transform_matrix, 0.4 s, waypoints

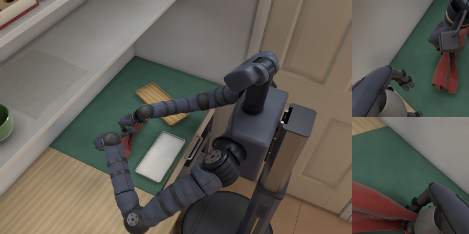R 605 13 819, 1 0 -100, 100 1 1, 0, tips 14 31 123, 23 47 125, 7 46 125, -10 43 56, -22 42 51. L 570 197 919, 0 0 -100, -87 50 0, 48, tips 15 -15 125, 23 -78 126, 6 -78 125, -10 -40 66, -22 -39 60. Base. Camera -54 845 2105, 29 -60 -74, -89 -45 2
right matrix: -0.005 1.000 0.010 0.605 1.000 0.005 0.003 0.013 0.003 0.010 -1.000 0.819; gripper: 0.000; thumb: 0.014 0.031 0.123; index: 0.023 0.047 0.125; middle: 0.007 0.046 0.125; ring: -0.010 0.043 0.056; little: -0.022 0.042 0.051
left matrix: -0.497 -0.868 -0.002 0.570 -0.868 0.497 0.002 0.197 -0.001 0.002 -1.000 0.919; gripper: 0.048; thumb: 0.015 -0.015 0.125; index: 0.023 -0.078 0.126; middle: 0.006 -0.078 0.125; ring: -0.010 -0.040 0.066; little: -0.022 -0.039 0.060
base: 0.000 0.000 0.000

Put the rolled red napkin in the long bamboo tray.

right matrix: -0.005 1.000 0.012 0.605 1.000 0.005 0.004 0.013 0.004 0.012 -1.000 0.837; thumb: 0.017 0.049 0.119; index: 0.020 0.039 0.121; middle: 0.005 0.038 0.120; little: -0.021 0.042 0.051
left matrix: -0.497 -0.868 -0.001 0.570 -0.868 0.497 0.002 0.197 -0.001 0.002 -1.000 0.919; index: 0.023 -0.079 0.126
